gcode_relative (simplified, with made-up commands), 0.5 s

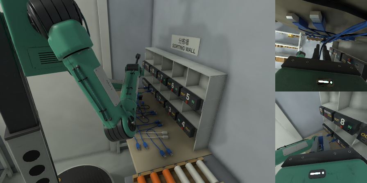R 555 43 296, 61 71 -36, 75 -66 0, 15. L 528 -10 60, -28 -88 -37, 95 -30 0, 12. Base. Camera -1 -775 605, 51 75 -42, 83 -56 1

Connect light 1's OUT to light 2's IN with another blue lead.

T1 G91 G1 X1.9 Y13.0 Z99.5 A-2.4 B1.9 C9.2 S0.0
T2 G91 G1 X-0.7 Y-0.8 Z-6.0 A0.4 B-0.4 C-0.1 S21.2
